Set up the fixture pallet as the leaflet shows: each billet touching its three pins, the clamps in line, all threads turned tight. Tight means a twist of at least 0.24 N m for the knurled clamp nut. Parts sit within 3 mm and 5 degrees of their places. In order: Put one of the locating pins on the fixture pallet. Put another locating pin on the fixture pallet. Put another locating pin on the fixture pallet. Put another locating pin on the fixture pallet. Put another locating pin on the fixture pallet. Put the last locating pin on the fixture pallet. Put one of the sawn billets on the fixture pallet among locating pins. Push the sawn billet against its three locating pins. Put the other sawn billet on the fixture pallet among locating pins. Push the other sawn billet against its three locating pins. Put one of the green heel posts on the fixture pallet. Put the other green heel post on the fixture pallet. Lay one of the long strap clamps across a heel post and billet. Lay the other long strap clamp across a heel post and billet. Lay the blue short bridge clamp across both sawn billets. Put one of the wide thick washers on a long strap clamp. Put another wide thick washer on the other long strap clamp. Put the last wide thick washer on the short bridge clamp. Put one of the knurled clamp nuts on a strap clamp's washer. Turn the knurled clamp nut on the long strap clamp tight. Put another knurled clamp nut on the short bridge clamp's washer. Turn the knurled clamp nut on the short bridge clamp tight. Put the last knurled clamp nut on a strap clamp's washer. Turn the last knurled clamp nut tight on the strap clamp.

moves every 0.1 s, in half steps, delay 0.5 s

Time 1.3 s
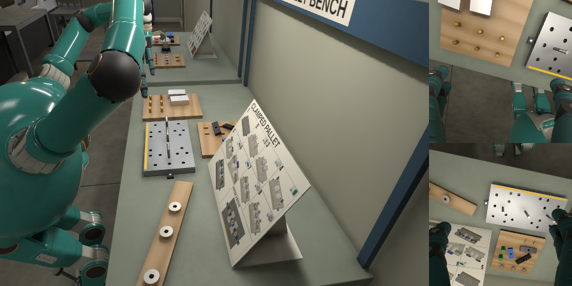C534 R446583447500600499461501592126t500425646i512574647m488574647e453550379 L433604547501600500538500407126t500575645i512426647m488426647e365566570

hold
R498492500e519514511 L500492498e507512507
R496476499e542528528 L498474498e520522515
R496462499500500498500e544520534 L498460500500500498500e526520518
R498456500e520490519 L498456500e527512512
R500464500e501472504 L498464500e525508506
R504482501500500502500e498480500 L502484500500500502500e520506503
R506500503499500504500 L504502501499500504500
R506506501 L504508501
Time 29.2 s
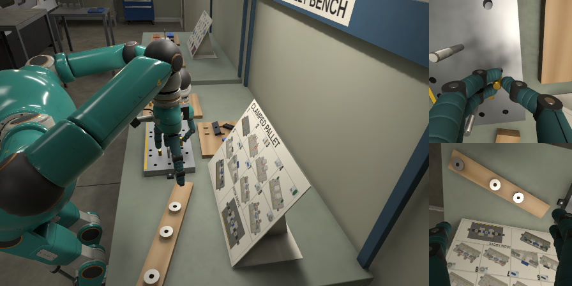C534 R475601380500600500461500592126t500425646i512574647m488574647e433572327 L474646472500600500600500495002t500509646i512493647m488489647e424586528

L500510500
L502510500
L502512500
L500512500
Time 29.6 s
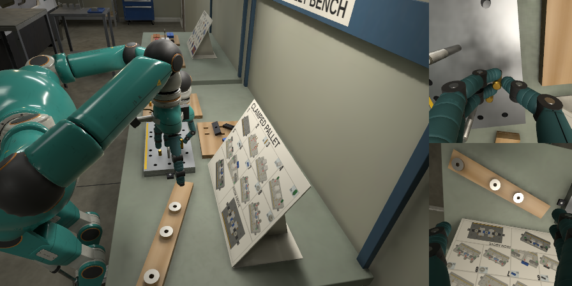C534 R475601380500600500461500592126t500425646i512574647m488574647e433572327 L474649472500600500600500495002t500509646i512493647m488489647e424587528

L500510500
L500506500
hold
hold
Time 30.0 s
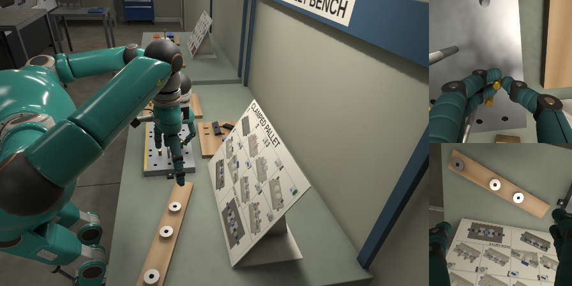C534 R475601380500600500461500592126t500425646i512574647m488574647e433572327 L474651472500600500600500495002t500509646i512493647m488489647e424588528

L500500500
Lt500499500m500501500
Lt500501500i500499500m500499500
Lt500502500i500498500m500498500
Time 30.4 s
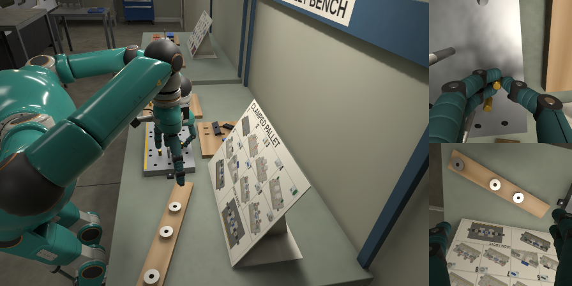C534 R475601380500600500461500592126t500425646i512574647m488574647e433572327 L474653472500600500600500495002t500509646i512493647m488489647e424589528

Lt500503500i500497500m500497500
Lt500504500i500495500m500496500
Lt500510500i500488500m500490500
Lt500512500i500486500m500489500
Li500490500m500493500
hold
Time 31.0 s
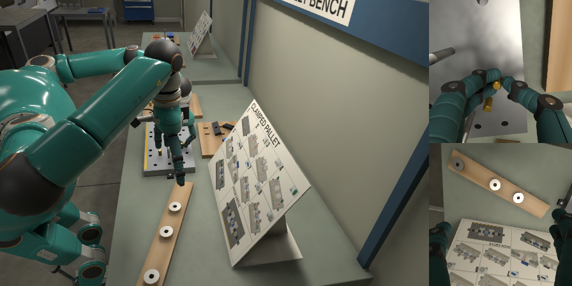C534 R475601380500600500461500592126t500425646i512574647m488574647e433572327 L474653472500600500600500495003t500510646i512492647m488488647e424589528

hold
hold
hold
L500484500
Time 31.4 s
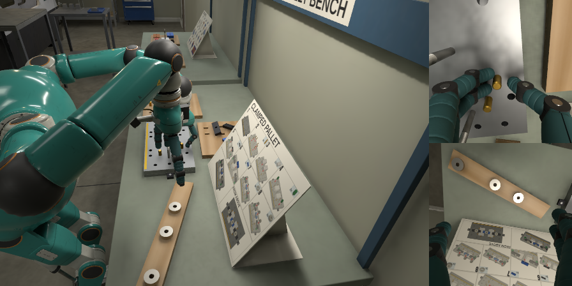C534 R475601380500600500461500592126t500425646i512574647m488574647e433572327 L474653472500600500600500495022t500520646i512482647m488479647e424589528

L500464500
L492436517500496500500
L480418540500488500500
L466426570500484500500
L452454596500482500500
